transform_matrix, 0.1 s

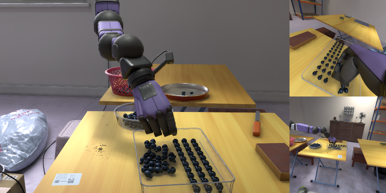R 637 307 596, -10 37 -92, 97 25 -1, 0, tips 18 34 104, 19 58 104, 7 35 82, -8 30 74, -18 32 66. Camera 1341 335 892, -95 -13 -28, -13 99 -1
matrix: -0.229 0.968 -0.103 0.637 0.894 0.251 0.372 0.307 0.386 -0.007 -0.923 0.596; gripper: 0.000; thumb: 0.018 0.034 0.104; index: 0.019 0.058 0.104; middle: 0.007 0.035 0.082; ring: -0.008 0.030 0.074; little: -0.018 0.032 0.066

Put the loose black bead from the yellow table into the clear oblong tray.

matrix: -0.228 0.968 -0.103 0.636 0.894 0.250 0.372 0.306 0.386 -0.007 -0.922 0.584; index: 0.019 0.056 0.104; middle: 0.006 0.034 0.082; ring: -0.008 0.030 0.072; little: -0.018 0.032 0.067
